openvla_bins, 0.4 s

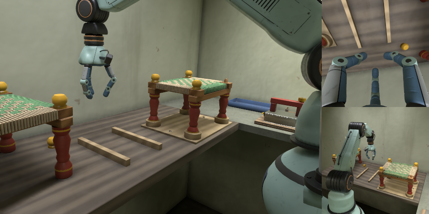R -212 -46 786, -4 97 26, -98 1 -19, 46, tips 0 -31 147, 27 15 146, -27 15 146. Base. Camera 322, 5 -97 -25

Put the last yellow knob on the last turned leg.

71 161 94 129 106 122 81 128 128 128 128 128 128 128 128 128 128 128 128
